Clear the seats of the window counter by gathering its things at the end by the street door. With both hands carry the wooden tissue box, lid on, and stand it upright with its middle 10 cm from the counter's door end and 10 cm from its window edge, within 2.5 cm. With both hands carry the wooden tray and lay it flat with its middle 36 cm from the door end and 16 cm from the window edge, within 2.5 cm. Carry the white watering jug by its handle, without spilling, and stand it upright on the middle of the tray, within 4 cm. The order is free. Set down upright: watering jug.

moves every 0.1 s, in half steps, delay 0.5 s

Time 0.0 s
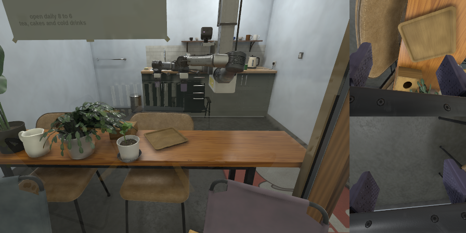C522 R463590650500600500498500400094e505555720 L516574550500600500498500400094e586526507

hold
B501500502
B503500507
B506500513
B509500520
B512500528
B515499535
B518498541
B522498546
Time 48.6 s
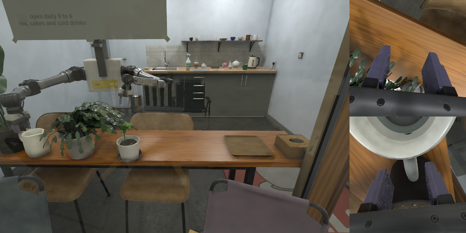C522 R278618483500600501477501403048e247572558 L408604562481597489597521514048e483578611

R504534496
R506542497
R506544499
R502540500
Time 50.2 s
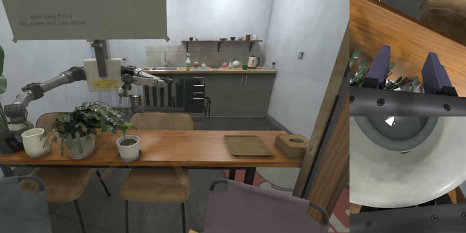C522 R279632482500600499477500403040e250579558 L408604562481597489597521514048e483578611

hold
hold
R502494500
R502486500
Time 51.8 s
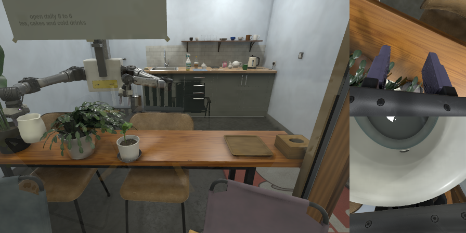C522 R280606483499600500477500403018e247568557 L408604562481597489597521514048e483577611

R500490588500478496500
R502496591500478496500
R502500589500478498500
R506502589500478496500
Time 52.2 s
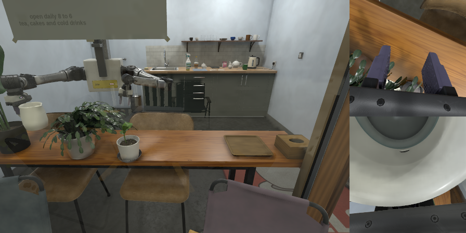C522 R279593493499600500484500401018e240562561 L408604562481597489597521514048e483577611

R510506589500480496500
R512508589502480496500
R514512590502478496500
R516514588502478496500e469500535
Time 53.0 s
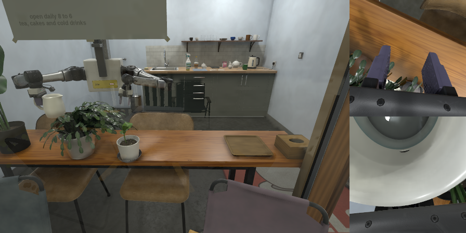C522 R281593531498600499516500401018e219564578 L408604562481597489597521514048e483578611

R503500514502498496500e497500506
hold
hold
hold
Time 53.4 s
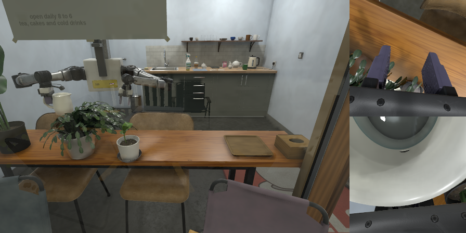C522 R284596547498600499530499405018e214564584 L408604562481597489597521514048e483577611

hold
R502494500501498494500 B500503500
B501507500
R502496500 B502512500
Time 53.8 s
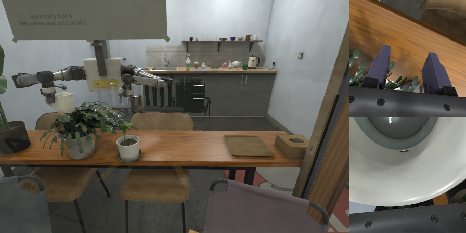C522 R284597550499600500532500405018e213565585 L408604562481597489597521514048e483577611

B503517500
B504522500
B505527500
B505532500
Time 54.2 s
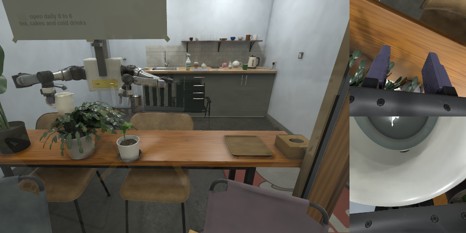C522 R285597550500600499532500405018e213565586 L408604562481597489597521514048e484577611

B506537500
B507541500
B508545500
B508549501
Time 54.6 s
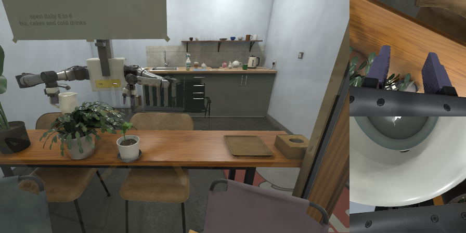C522 R293597549500600499532500405018e220565586 L416604562481597489597521514048e490577611

B509553501
B510556500
B510560500
B511563500
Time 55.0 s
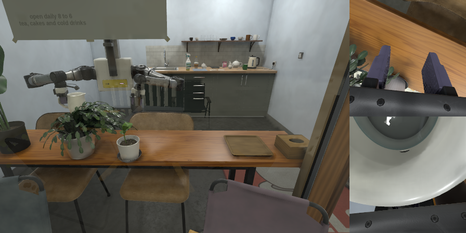C522 R309597549500600499532500405018e235565585 L433604561481597489597521514048e506577611

B512565500
B511567500
B511569501
B513572501
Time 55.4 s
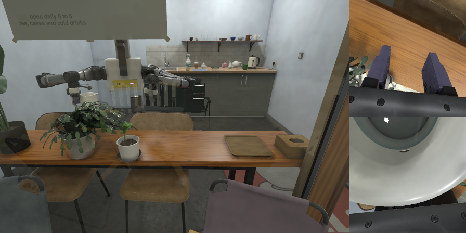C522 R333597548500600499532500405018e258565584 L456604561481597489597521514048e528577610

B513573500
B512574500
R500496500502502496500 B513575500
B514575500
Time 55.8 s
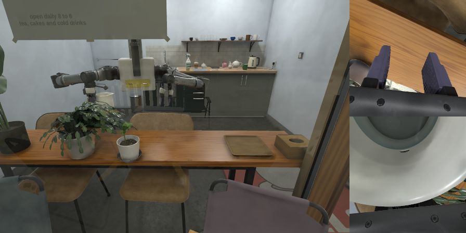C522 R361597547500600499533499405018e286565584 L485604560481597488597521514048e556577609

B513575500
B512575501
B513575501
B513574500
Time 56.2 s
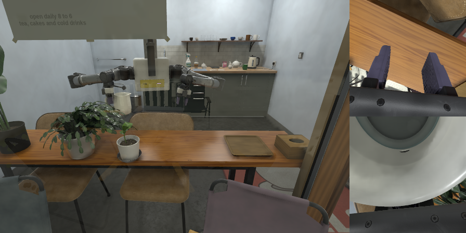C522 R393597547500600499533500405018e317565583 L517604559481597488597521514048e588577609

B513572500
R500494498 B513570500
B512568501
B511567500
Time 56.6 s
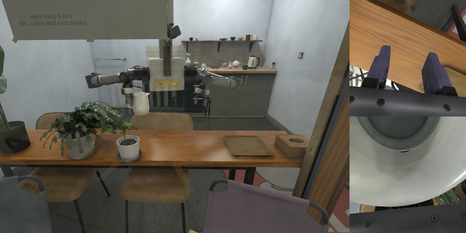C522 R426597546500600500532500405018e350565582 L549604559481597489597521514048e620577608

B511564500
B511561500
B510557501
B509554501
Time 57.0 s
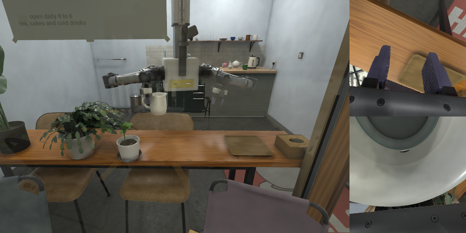C522 R457597544500600500532500405018e381565580 L580604557481597488597521514048e652577607

B509551500
B509547500
B508542500
B506538500
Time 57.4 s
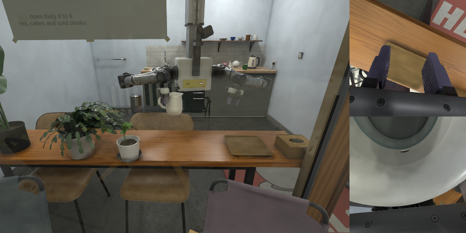C522 R485597544500600500532500405018e409565580 L608604557481597488597521514048e680577606

B505534500
B505529500
B505524500
B504519500
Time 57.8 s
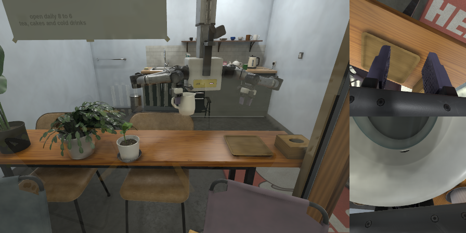C522 R507597543500600500532500405018e432565579 L630604556481598488597521514048e702577606

B502514500
B501509500
B501504500
hold
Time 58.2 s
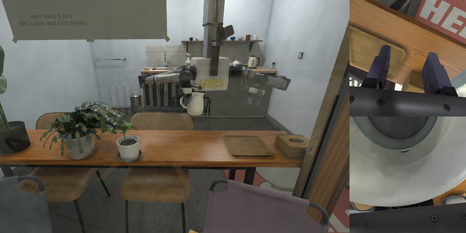C522 R521597543500600500532500405018e447565578 L644604556481598489597521514048e717577606

hold
hold
hold
hold
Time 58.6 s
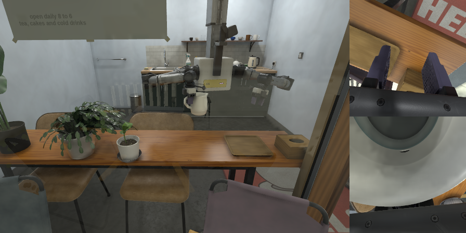C522 R526597543500600500532500405018e453565578 L649604556481598489597521514048e724577606

hold
hold
hold
R509498493
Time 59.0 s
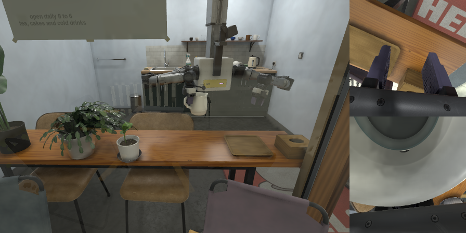C522 R525597543500600500532500405018e453565578 L649604556481597489597521514048e724577605

R519502486
R537508473
R554514463
R569518452
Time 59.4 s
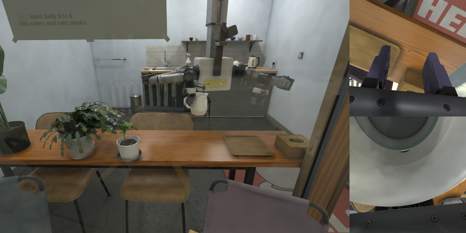C522 R526597543500600500532500405018e453565578 L649604556481597488597521514048e724577605

R577520447
R579522443
R579522443
R579522445
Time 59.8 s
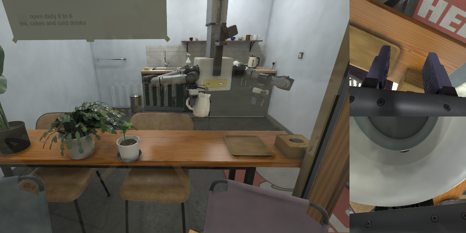C522 R531599539500600500532500405018e457566574 L649604556481597488597521514048e724577605

R579522445
R581522443
R581522443
R579522443500500496500
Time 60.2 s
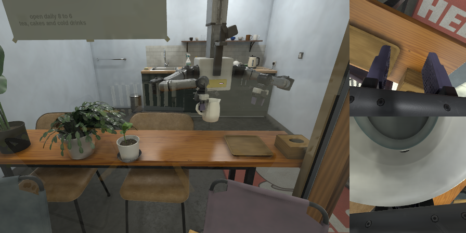C522 R547605527500600500532500405018e471570561 L649604556481598488597521514048e724577605

R579522443
R579522443
R581522443
R579520443
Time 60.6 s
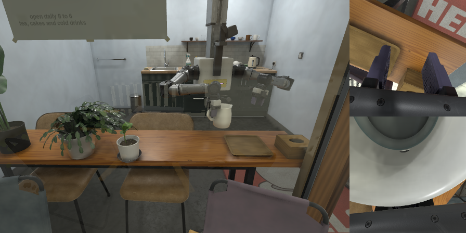C522 R564611516500600500532500405018e488574551 L649604556481598488597521514048e724577605

R575520445
R565522452
R552522459
R533522467
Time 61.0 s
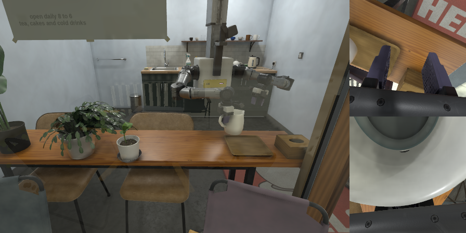C522 R580617504500600500532501405018e507576545 L649604556481598488597521514048e724577605

R516522473
R506522480
R501518486
R501512492
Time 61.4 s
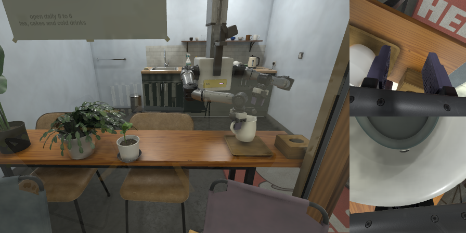C522 R595623493500600500532500405018e528576542 L649604556481598488597521514048e724577605

R501504494
R500498496
hold
hold
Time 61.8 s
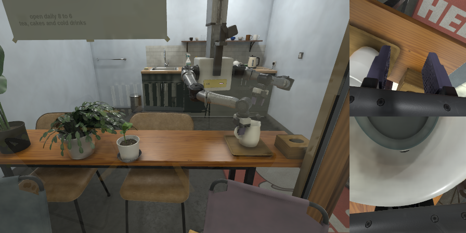C522 R599629489500600500532500405018e538578543 L649604556481597488597521514048e724577605

R500502498500502500526
hold
R500502498500500500500
hold
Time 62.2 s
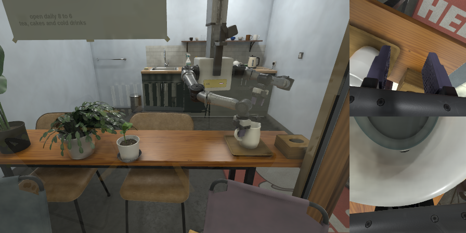C522 R599630488500600500532500405018e539578543 L649604556481597488597521514048e724577605

hold
hold
R498494500
R498484500
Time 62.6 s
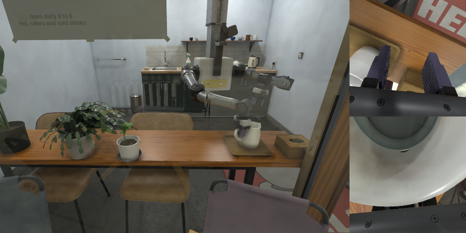C522 R599630487500600500532500405027e539578543 L649604556481597488597521514048e724577605

R498468500
R496452500
R494440501
R493436507
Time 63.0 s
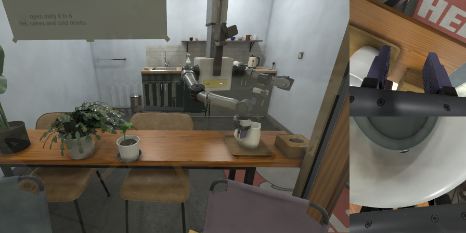C522 R599630488500600500532500405044e539579543 L649604556481597488597521514048e724577606

R490440521
R488446543
R484454561
R484458571
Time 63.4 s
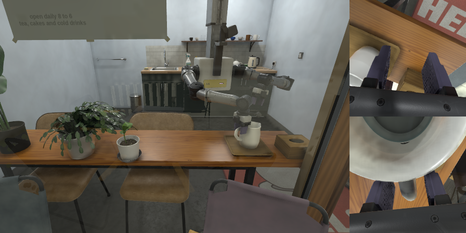C522 R598623487500600500532500405044e538576543 L649604556481597488597521514048e724577606

R483458573
R483460573
R486468561
R490478543
